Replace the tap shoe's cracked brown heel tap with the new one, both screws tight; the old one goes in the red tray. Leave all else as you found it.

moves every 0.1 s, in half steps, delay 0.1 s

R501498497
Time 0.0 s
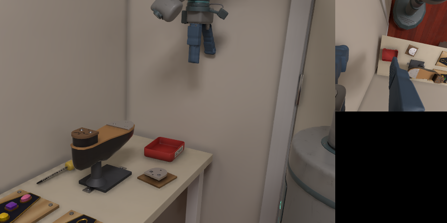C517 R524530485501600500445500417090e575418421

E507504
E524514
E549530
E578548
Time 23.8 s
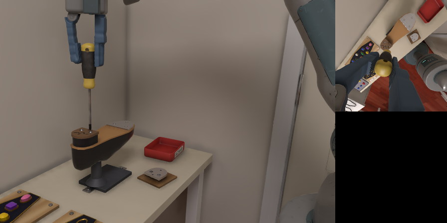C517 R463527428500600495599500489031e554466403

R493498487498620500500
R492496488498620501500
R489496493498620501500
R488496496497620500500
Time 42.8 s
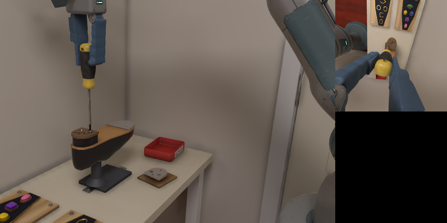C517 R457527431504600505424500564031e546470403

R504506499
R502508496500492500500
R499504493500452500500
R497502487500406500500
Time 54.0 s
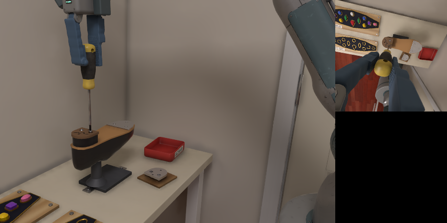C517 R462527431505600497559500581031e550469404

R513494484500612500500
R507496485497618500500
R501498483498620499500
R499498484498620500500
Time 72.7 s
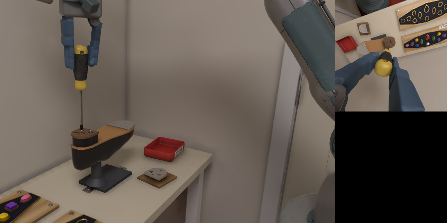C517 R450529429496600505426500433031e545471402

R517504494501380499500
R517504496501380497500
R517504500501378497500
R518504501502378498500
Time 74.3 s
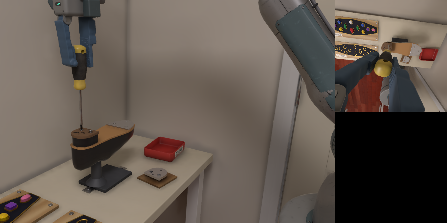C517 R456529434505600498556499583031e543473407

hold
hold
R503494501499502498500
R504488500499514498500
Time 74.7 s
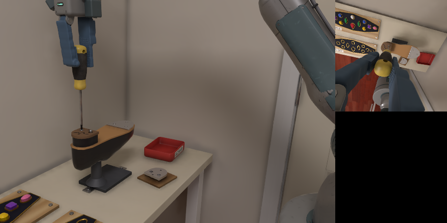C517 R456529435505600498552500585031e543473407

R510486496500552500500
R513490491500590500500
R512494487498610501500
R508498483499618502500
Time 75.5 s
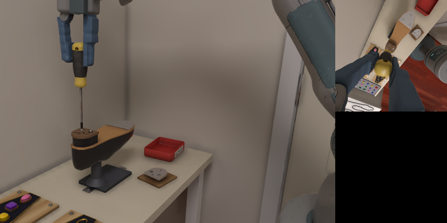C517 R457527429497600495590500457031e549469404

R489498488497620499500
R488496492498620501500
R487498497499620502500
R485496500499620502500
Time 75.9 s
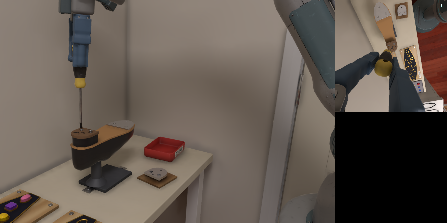C517 R454528428494600499534501406031e549468403

R485496503498620502500
R486498508498620500500
R489498513498622500500
R492498515499622503500
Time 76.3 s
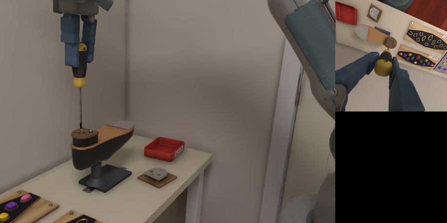C517 R450528428496600503448500415031e546470402

R497496515500620503500
R500496516499620502500
R502496517500620500500
R505498518500620500500
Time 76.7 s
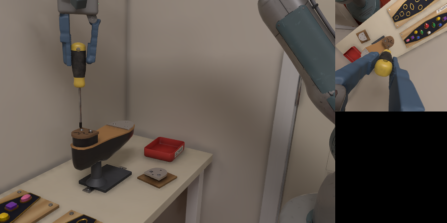C517 R449528432500600506400500499031e540475404

R512498516502620500500
R513498514500612502500
R510500507501570502500
R506502501500526500500
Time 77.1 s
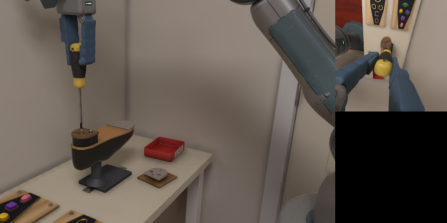C517 R450528435504600505424500565031e539476406

R503506497
R503508497500492500500
R499506493501450501500
R497504487501406502500
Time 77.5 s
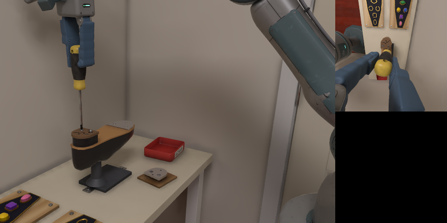C517 R450529434503600506418500557031e539476405

R497504485502384499500
R499504485499378498500
R504504487498378498500
R507504488500378498500
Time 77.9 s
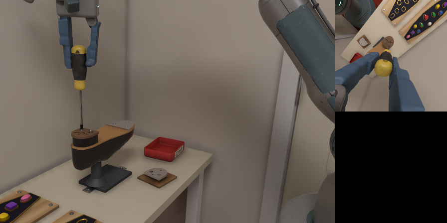C517 R450529431499600507401500484031e542474403

R510504488501378498500
R512504491501378498500
R517504493501378499500
R517504496502378499500
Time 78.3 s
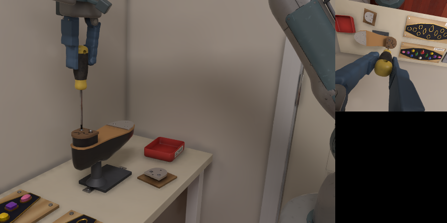C517 R451529428494600503450500413031e546470402

R517504499502378499500
R517504503502378498500
R518504507504378500500
R516504509504378501500
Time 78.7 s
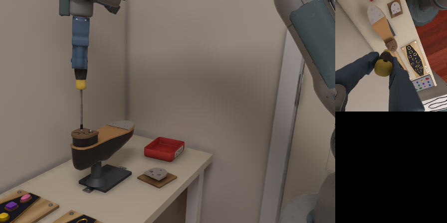C517 R454529428494600497536499407031e549469403

R514504512504378500500
R509504514503378500500
R506504515503378500500
R504504516503378503500
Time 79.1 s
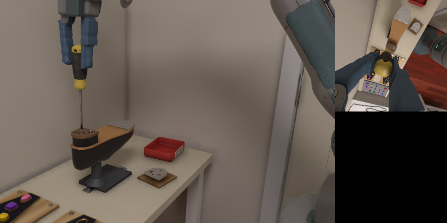C517 R457529430499600493595499470031e548470405

R503504516503378504500
R499504516502378502500
R496504515501378502500
R493504512501386503500
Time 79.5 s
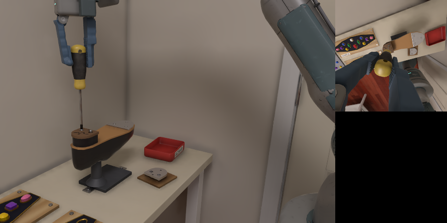C517 R456529434505600495583499556031e544473407

R498504506503428503500
R501504502501472502500
hold
hold
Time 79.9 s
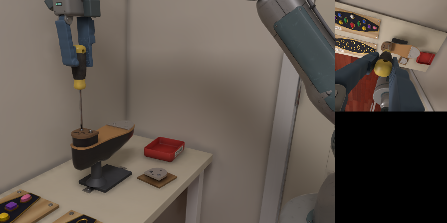C517 R456529435506600497552499586031e542474407

R503496501500504500500
R503488498503514501500
R509486495501550502500
R512490490501590502500
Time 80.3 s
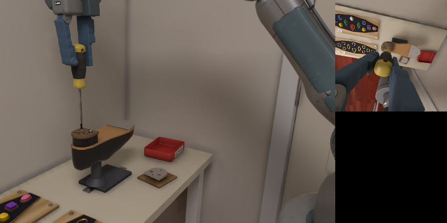C517 R455528434506600497559499581031e542474407

R514494486498612501500
R508498483500618500500
R503496484498620499500
R499498484498620500500
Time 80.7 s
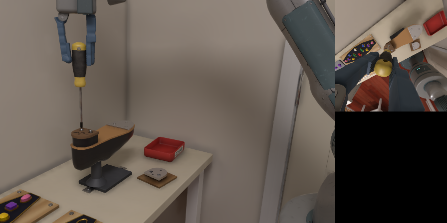C517 R457527431500600495600500500031e547470405

R496496486498620500500
R492496485498620500500
R489498487498620501500
R488498492498620501500
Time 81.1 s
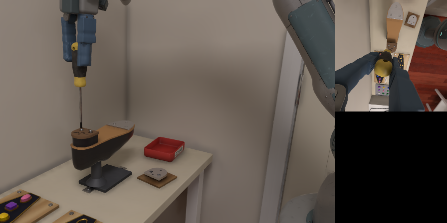C517 R455527428496600496571500430031e549469404

R487496497499620502500
R487496500497620501500
R485496503498620502500
R488498508498620500500
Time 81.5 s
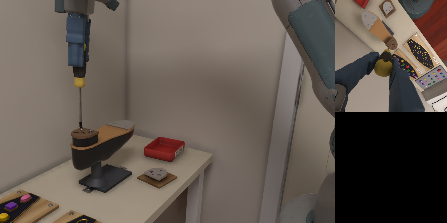C517 R452527428494600501479500402031e547470402

R490498510500620500500
R493496514501620502500
R495496516500620503500
R499496517499622502500
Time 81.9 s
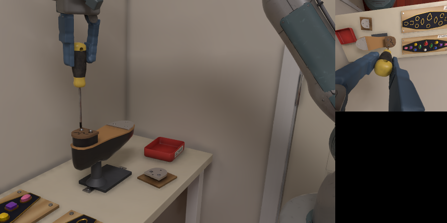C517 R449527430497600506411500455031e543473403

R504498518499622502500
R507498519499620502500
R511496516500620502500
R512498512500612500500
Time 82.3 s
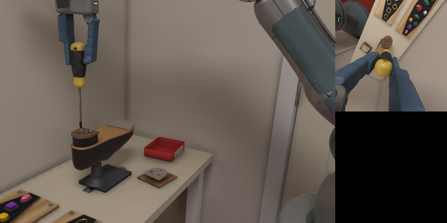C517 R450527434501600506405499532031e540475404

R509500505502570499500
R506504501502526499500
R505506496
R503508497500492500500
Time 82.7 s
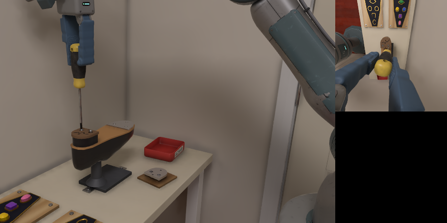C517 R450528435504600506427499568031e539477406

R499510493500450500500
R496510488499404498500
R498510485499382498500
R501510485499378496500
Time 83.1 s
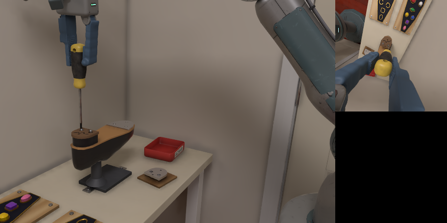C517 R450528433501600508404498529031e540475404

R505510485500378496500
R508510487500378496500
R510510489499378496500
R512510491500378496500
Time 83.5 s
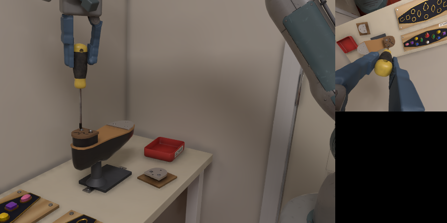C517 R450528430495600506417499444031e545471402

R517510494501378496500
R519510497502376496500
R520510501503376497500
R517510504504378497500
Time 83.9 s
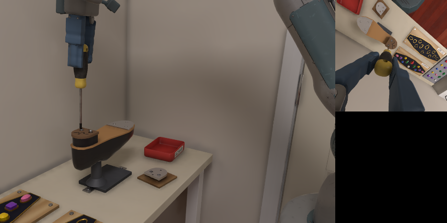C517 R453528428492600499493499400031e549469402

R515510507504378498500
R516510509504378499500
R513510513504378500500
R510510515506378500500
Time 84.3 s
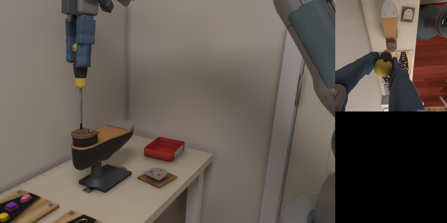C517 R456528429496600494573499432031e549469404

R507510517506378501500
R505510517505378502500
R501510516504378501500
R497510516504376502500
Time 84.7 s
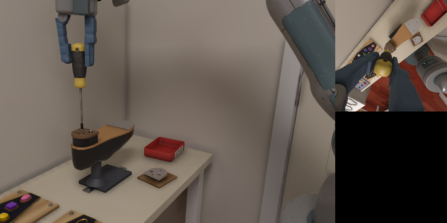C517 R457528432502600493599499514031e546471406

R494510515504376501500
R495510513502386501500
R498510509502428501500
R501510504501472502500
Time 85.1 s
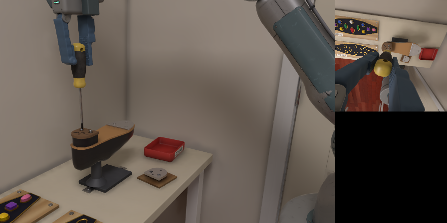C517 R456528435506600497556499583031e542475407

hold
hold
R504500502501502502500
R507494500502512503500
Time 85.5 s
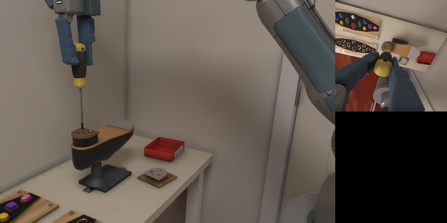C517 R456528435506600497552500585031e542475407

R511492495502550503500
R514490488501590502500
R511494485500612500500
R507496483500618500500
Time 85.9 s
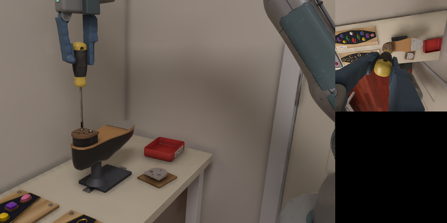C517 R457527433502600496590500543031e547471406

R503498482498620499500
R499496484498620502500
R495498484498620500500
R492498486498620501500
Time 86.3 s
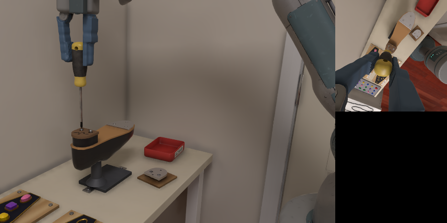C517 R457527430498600496595501468031e549469404

R488498491498620501500
R488496495498620501500
R488496496497620500500
R486496498497622501500
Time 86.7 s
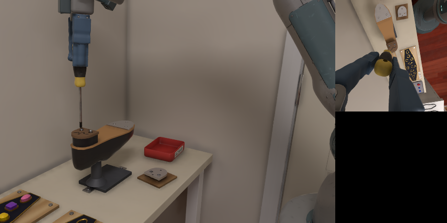C517 R454527428495600499534501406031e549469403

R485498503500622500500
R486498508500620500500
R491498511499620502500
R494498514499620503500
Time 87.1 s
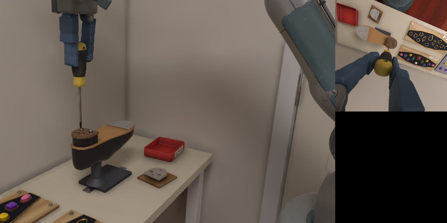C517 R450527429497600504448502415031e545471402

R496496517500620503500
R499496517499620502500
R505498518499620502500
R508496518500620500500
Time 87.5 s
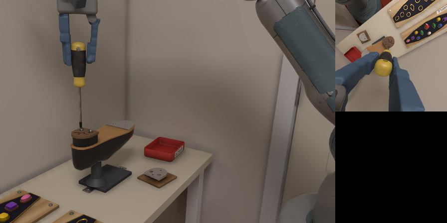C517 R449527432501600505400501498031e540475404

R510496516500614500500
R511498512500600502500
R510498506503566501500
R507496503502534499500
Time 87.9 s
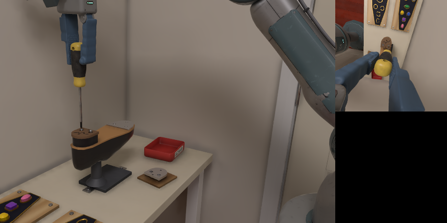C517 R450528435503600504421500561031e539476406

R504496502500514500500
hold
R506496500500502500500
hold
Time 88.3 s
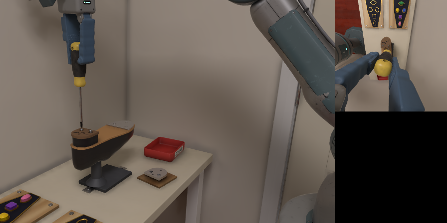C517 R451527435504600504427500568031e539477406

R503498500
hold
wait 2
R503496497
R504498496
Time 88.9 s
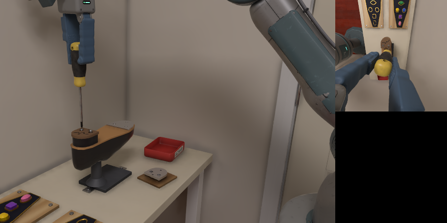C517 R451527435504600504427500569031e538477406

R504500496
R504504499
R503506500
R503508500500492500500
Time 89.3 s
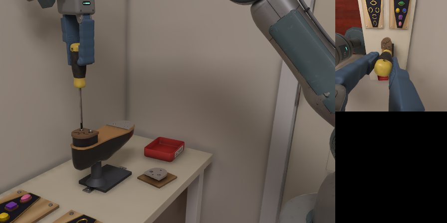C517 R451528434504600504427500569031e539476406

R500506494500450500500
R495506488500406500500
R497506485501384497500
R498506486499378498500
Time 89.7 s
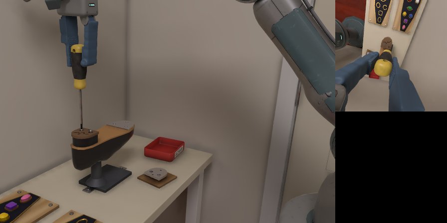C517 R450528433502600505408500540031e540475405

R503506485500378498500
R506506486500378498500
R509506488501378498500
R512506490499378497500
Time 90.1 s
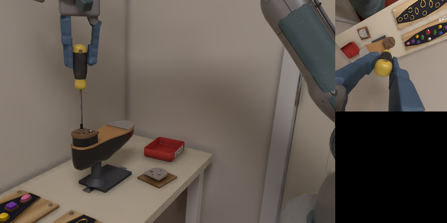C517 R450528429497600506417501444031e544472402

R515506494500378497500
R516506495502378499500
R517506499502378499500
R517506503502378500500
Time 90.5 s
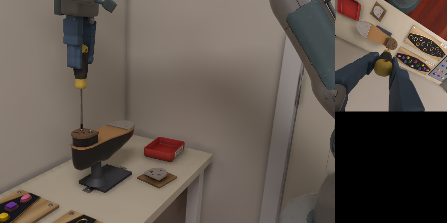C517 R453528428495600501492501400031e548469402

R516506506502378498500
R515506508502378499500
R512506511503380499500
R513506513502380501500
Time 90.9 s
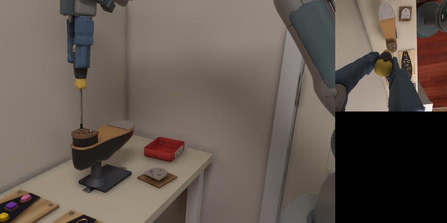C517 R455528429496600497565500424031e549469403

R509506516501378502500
R505506515503378501500
R501506514502378502500
R498504514502378502500
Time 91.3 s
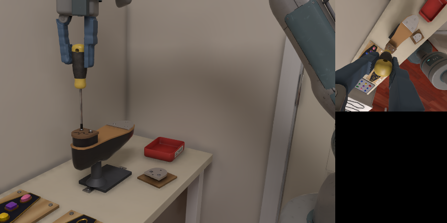C517 R457529432500600494600500503031e547470406

R497504514501378502500
R496504512501386503500
R498504506500428503500
R501504502501474502500
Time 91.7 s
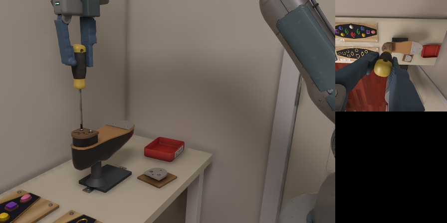C517 R456529434504600496562500579031e543473407

hold
hold
R503496501500502500500
R503488498500512500500
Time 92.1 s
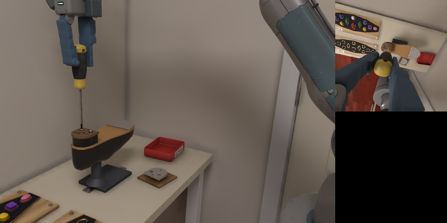C517 R456529435504600497552500585031e543473407

R507486493500552500500
R514490488500592500500
R512496486500612500500
R506496485500616500500
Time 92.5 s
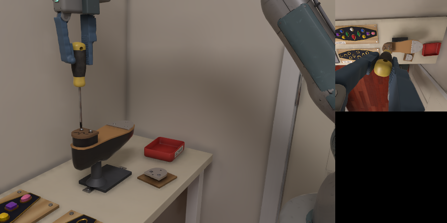C517 R457527433503600496579500561031e545472406

R501498483498618499500
R499498484498620500500
R497498486498620500500
R493496487500620500500
